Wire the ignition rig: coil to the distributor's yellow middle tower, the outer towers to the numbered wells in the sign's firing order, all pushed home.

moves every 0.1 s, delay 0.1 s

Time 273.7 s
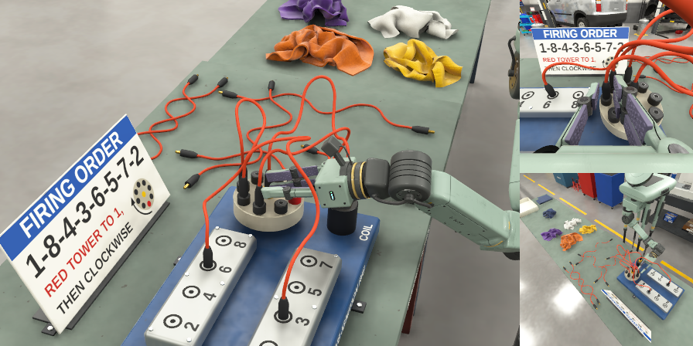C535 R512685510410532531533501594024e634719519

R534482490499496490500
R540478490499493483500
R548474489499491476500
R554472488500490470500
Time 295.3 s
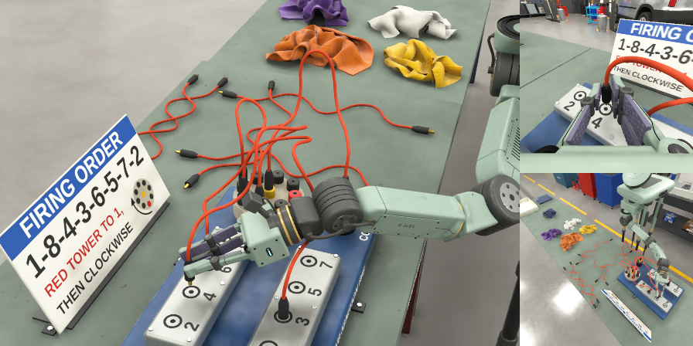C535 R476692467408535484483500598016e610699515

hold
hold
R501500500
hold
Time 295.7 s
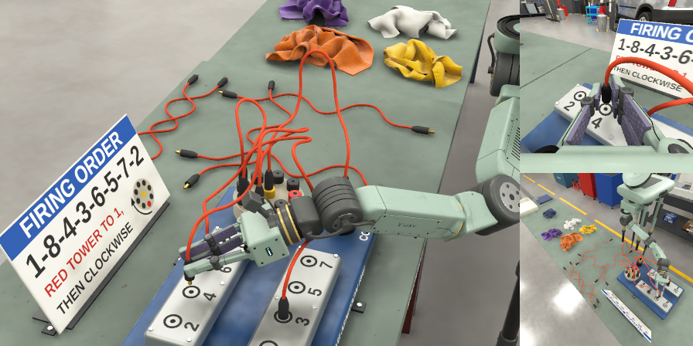C535 R476692467408535484483500598016e610699515

hold
hold
R500504500499500501500
R500509500
R500510500
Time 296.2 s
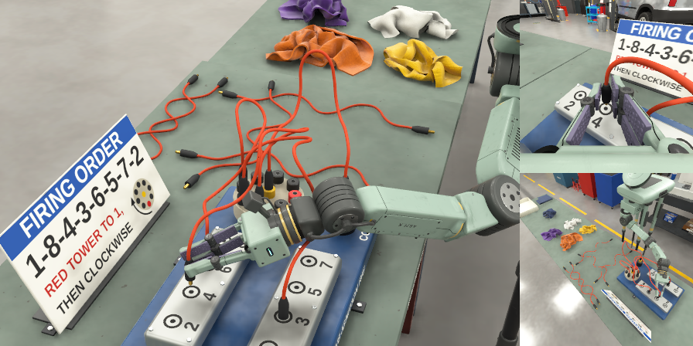C535 R477692467408535484483500598016e610699515

R500508500
R501506500
R500506500
R500504500
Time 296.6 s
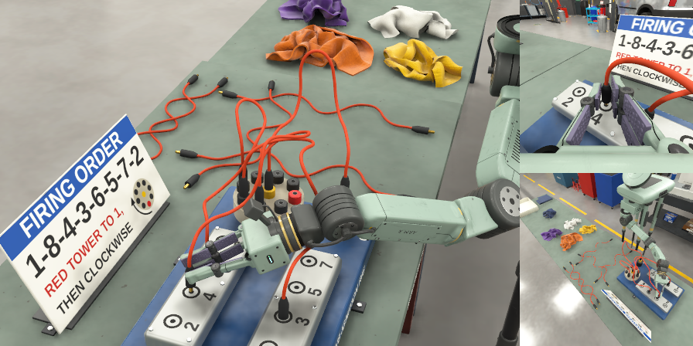C535 R477696466407534484483500598016e611702515

hold
hold
hold
R500503500
R500505500
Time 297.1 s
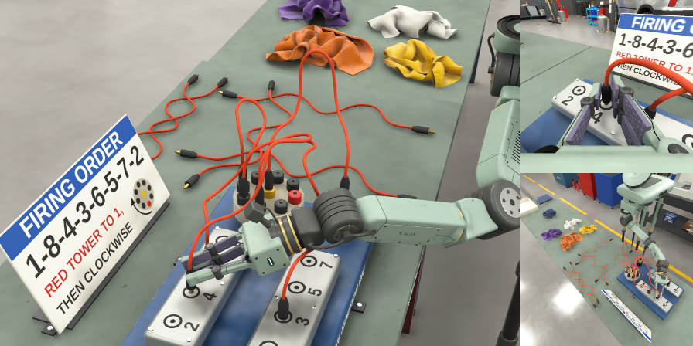C535 R477696466407534483483501598016e611702516

R499505500
hold
hold
R499513499501500497500
R498522499502499495500
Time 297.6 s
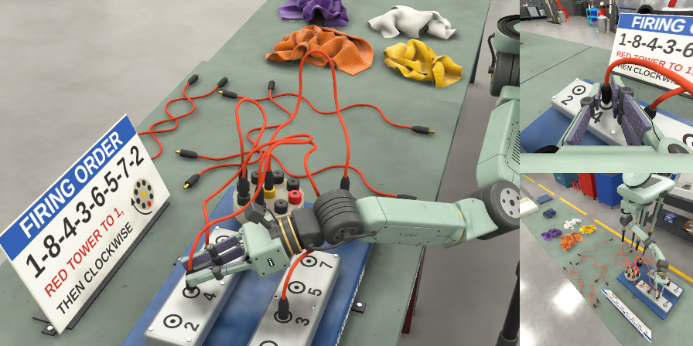C535 R477698466407534484483500598016e611702516

R497526498502499495500
R497530498502500494500
R497531498
R497529498
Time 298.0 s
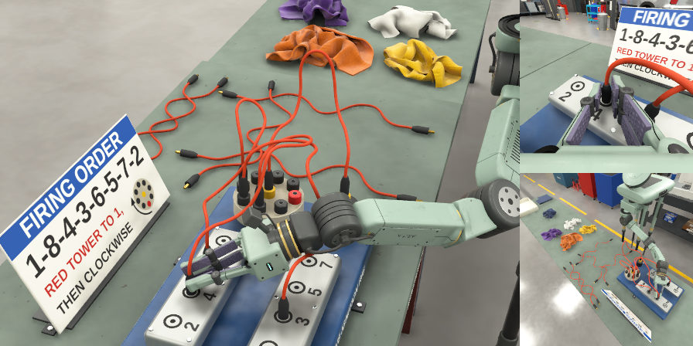C535 R477699466408535484482499598016e610703516

hold
R497527498
R498518499500500496500
R499508500499500498500
R500502501499500500500
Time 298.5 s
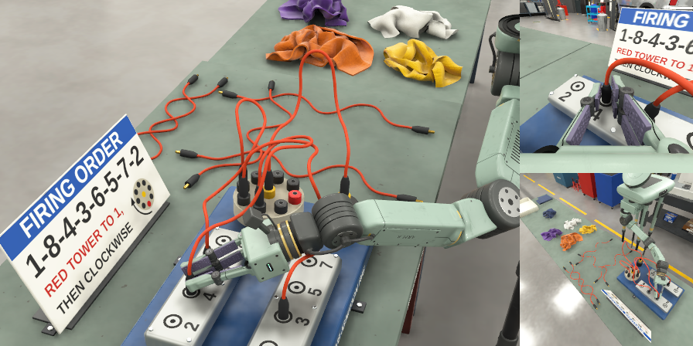C535 R477699466408535484482499598016e610703516

R501497501499500501500
R501496501
hold
hold
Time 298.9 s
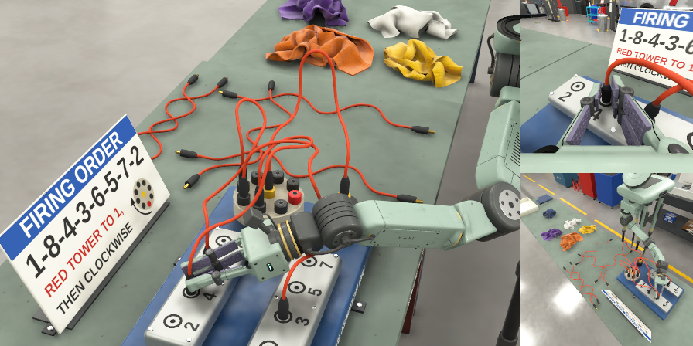C535 R477699466408534483482500598016e611703516

R501496501499500501510
R501496501499500501507
hold
R500500499
R506497500
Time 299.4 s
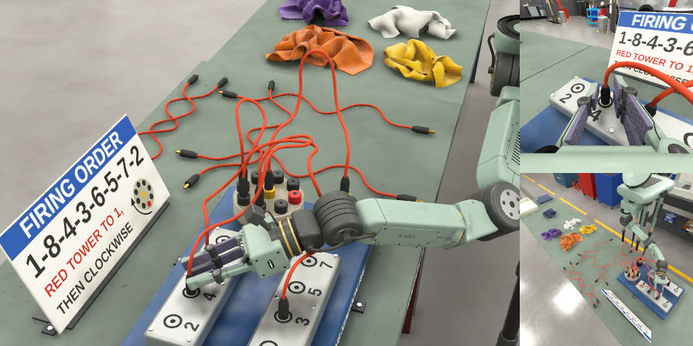C535 R477698467407533483482500598023e611703516

R518488503
R527475504500500500505
R526462504
R520451504
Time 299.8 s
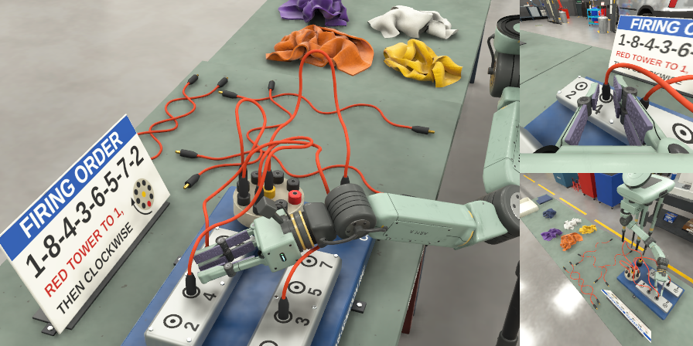C535 R483693468407533483482500598023e617704514

R515441503
R511438502
R509437501
R509438503500502499500
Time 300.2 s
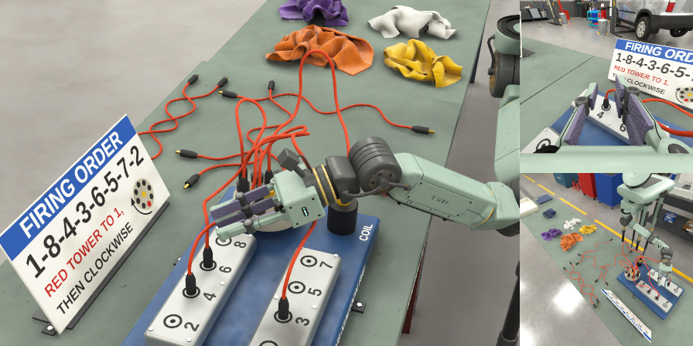C535 R490667469407533483482501598028e619690509

R512437506500504497500
R516440511499508494500
R521444517497513491500
R522451527495518488500
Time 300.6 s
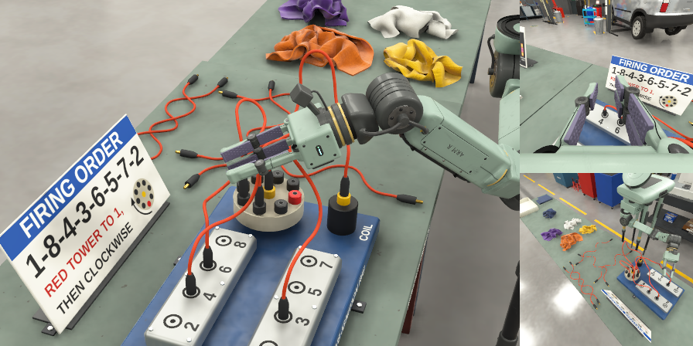C535 R495645471408538488488502599028e618676508

R518462537494521485500
R509474548493522483500
R499486558491523482500
R490496562489522483500
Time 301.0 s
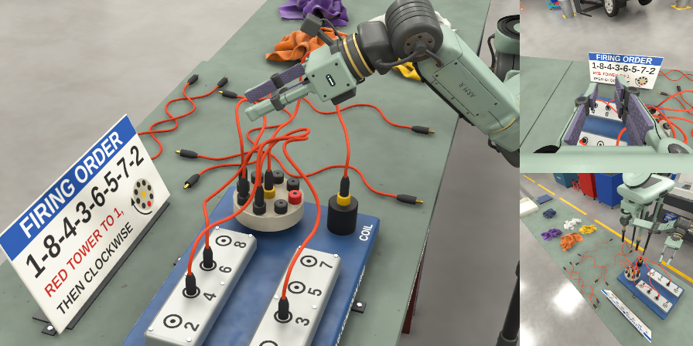C535 R502627489419558512522510597028e610650513

R485503564488521484500
R482509561488519485500e463480525
R480515559487520485500
R477520556486520486500
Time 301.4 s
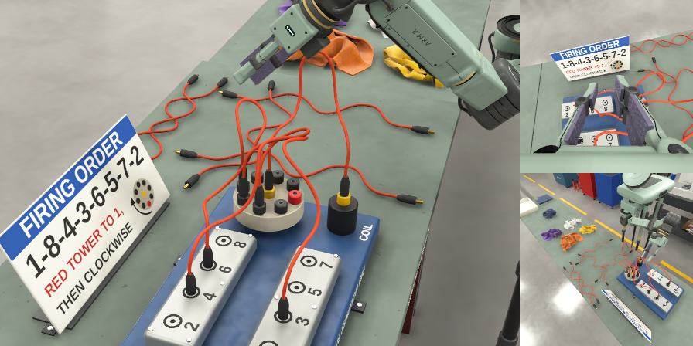C535 R496629515440577522552517584028e595641523

R476524555485520487500
R476528552484520488500
R475532548484520488500
R474534545483520490500
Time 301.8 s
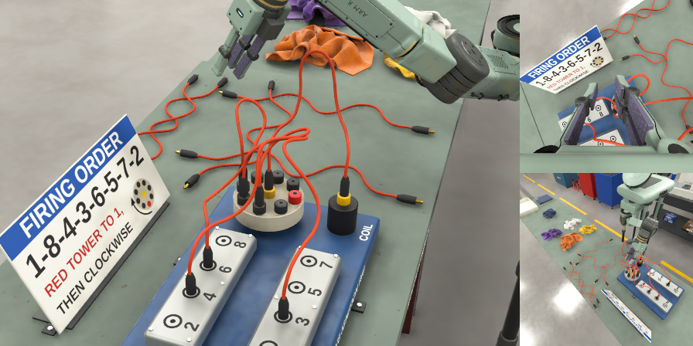C535 R486639537462591517577521560028e580637538

R474538544482521491500
R476541540482521492500
R477545538482523492500
R480548535482524493500
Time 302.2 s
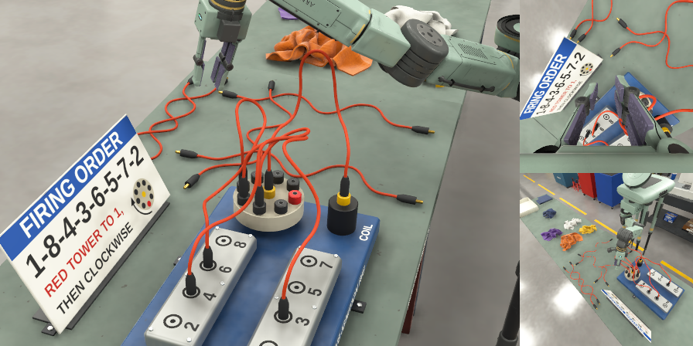C535 R475656555478598502594521527028e567640553

R483550531482525494500
R488554526483526494500
R492557521484527494500
R495558516486526494500
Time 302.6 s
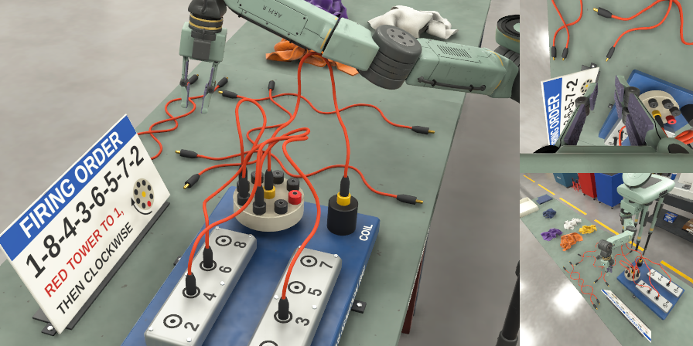C535 R469678567485597483598513486028e561649558

R497553512488522496500
R498549509491517497500e497526494
R499545507493512498500
R499537504496508499500
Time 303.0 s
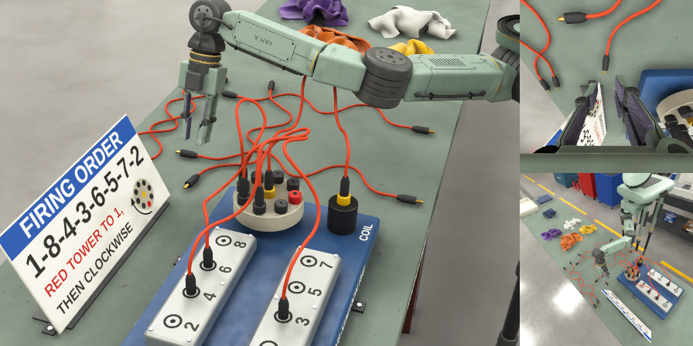C535 R468698572485595472591503459028e560656556

R499528502498504500500
R500519500
R500508500
hold
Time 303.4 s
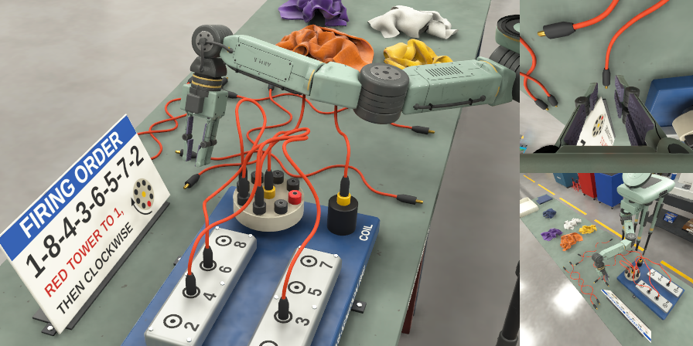C535 R467710573483594469588500452028e560663555

hold
hold
R499512500
R499524499499501500500
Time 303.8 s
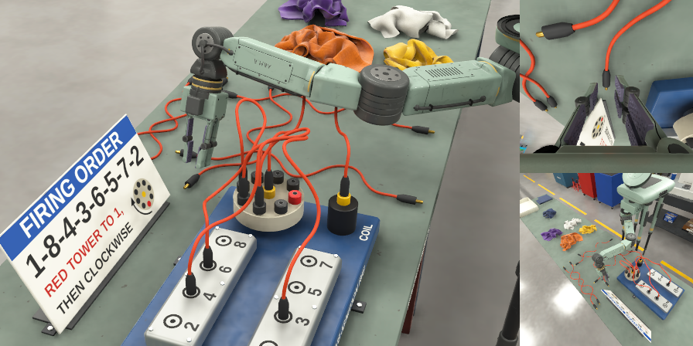C535 R467711573483594470588500452028e560663555

R500526499
R500518500500500501500
R500509500
R500503500
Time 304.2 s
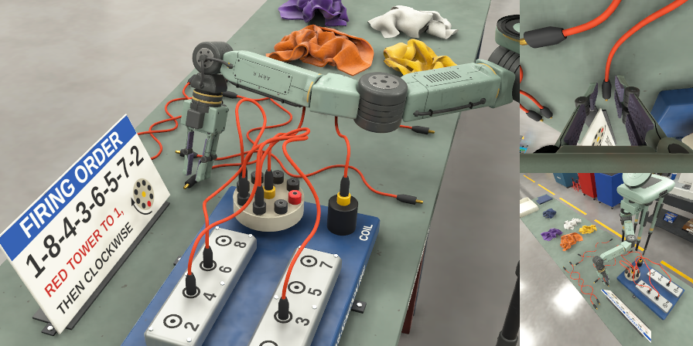C535 R467720573482594469588501452028e560667554

hold
R500502500500500500472
hold
hold
hold
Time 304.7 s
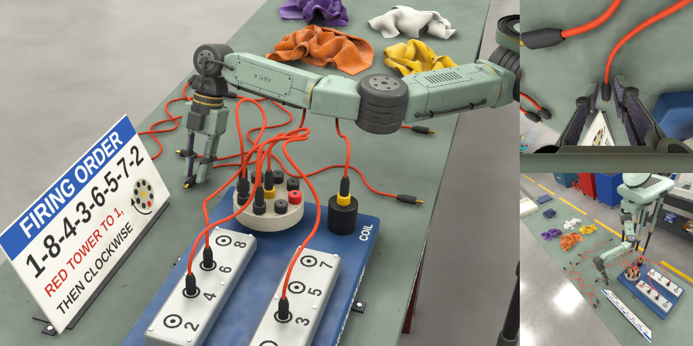C535 R467720573483594469588501452024e560667554

hold
hold
hold
hold
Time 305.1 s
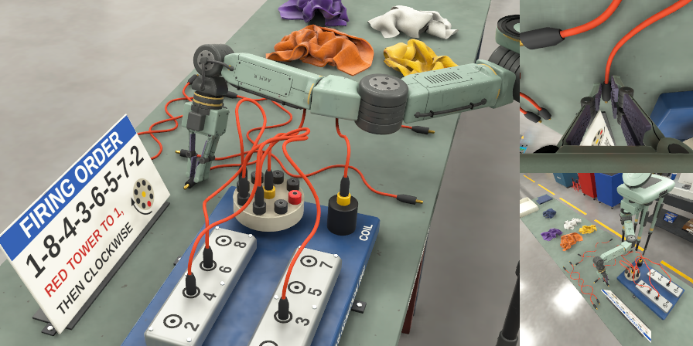C535 R467720573483594469588501452015e560667554

hold
hold
R499486501
R499472501
